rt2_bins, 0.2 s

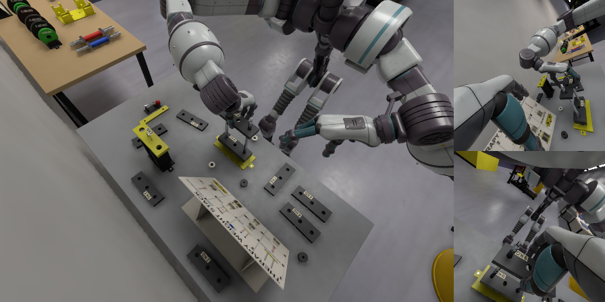R 578 -3 253, -1 2 -100, -100 1 1, 50, tips 21 21 153, 31 91 154, 6 91 154. L 598 263 386, 18 -24 -95, -59 75 -30, 119, tips 21 14 152, 30 -130 154, 6 -130 154. Base. Camera 985 303 881, -38 -33 -87, -70 72 3

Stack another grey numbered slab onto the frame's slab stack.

0 128 128 99 128 129 128 180 128 128 128 128 128 128 128 128 128 128 128 128 128 128 128 0 128 128 128 128 128 128 128 128 128 128 128 128
